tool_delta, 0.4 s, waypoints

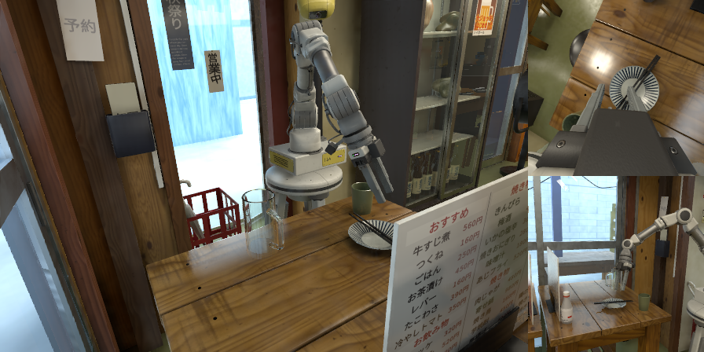R 277 325 693, 40 90 -15, -64 16 -75, 42. Camera 443, -3 35 94, 100 7 0

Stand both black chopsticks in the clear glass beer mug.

R548556518477484536500
